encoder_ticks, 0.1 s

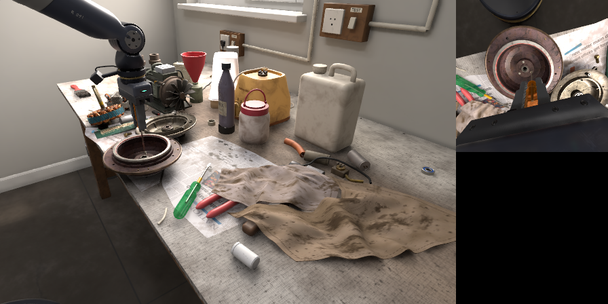R joints -5 50 72 0 58 1, 585 50 128, -1 0 -100, -7 100 0, 19. Torso joints 505. Base. Camera 356 -702 461, 50 71 -49, 82 -57 0
1986,2618,2870,2047,2709,2063,19,505,0,0,2048

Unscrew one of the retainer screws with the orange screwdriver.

1986,2619,2866,2050,2711,2400,0,505,0,0,2048
